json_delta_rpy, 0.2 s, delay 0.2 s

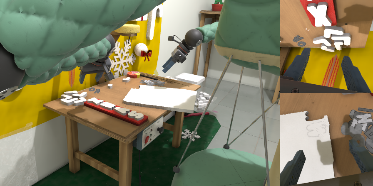R 517 -219 523, 52 33 -79, 53 -85 -1, 79. L 610 214 538, 60 -21 -77, 34 94 0, 57. Camera -75 787 827, 56 -75 -36, -79 -61 5

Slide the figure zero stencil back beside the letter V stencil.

{"right": {"position": {"x": 0.0, "y": -0.1, "z": 0.0}}, "left": {"position": {"x": -19.9, "y": 46.5, "z": 6.4}, "rotation": {"roll": 0.0, "pitch": 0.1, "yaw": -1.2}, "grip": 0.69}}
